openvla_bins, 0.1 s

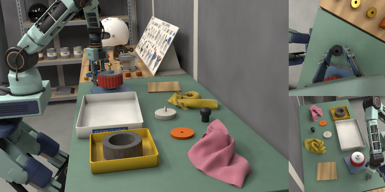R -236 -74 1702, 4 95 31, 66 -26 71, 42. Base. Camera 480, -4 -95 -31

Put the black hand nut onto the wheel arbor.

128 120 125 128 128 128 60 128 128 128
